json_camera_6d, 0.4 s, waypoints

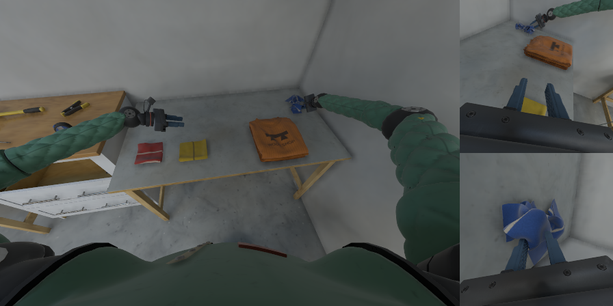R 534 -356 1133, -12 -18 97, -31 -93 -22, 31. L -241 -154 752, 85 -2 53, 36 75 -56, 34. Base. Head 0 53. Camera 1554, 0 -60 -80
{"right": {"position": [0.534, -0.356, 1.133], "rotation": [-0.942, 0.330, -0.058, -0.311, -0.926, -0.215], "gripper": 0.031}, "left": {"position": [-0.241, -0.154, 0.752], "rotation": [0.384, -0.663, -0.643, 0.359, 0.748, -0.558], "gripper": 0.034}, "base": [0.000, 0.000, 0.000], "head": [0.000, 0.919]}

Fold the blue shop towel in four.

{"right": {"position": [0.538, -0.349, 1.131], "rotation": [-0.942, 0.331, -0.059, -0.312, -0.926, -0.214], "gripper": 0.007}, "left": {"position": [-0.241, -0.154, 0.752], "rotation": [0.384, -0.663, -0.643, 0.359, 0.749, -0.557], "gripper": 0.034}, "base": [0.000, 0.000, 0.000], "head": [-0.001, 0.919]}
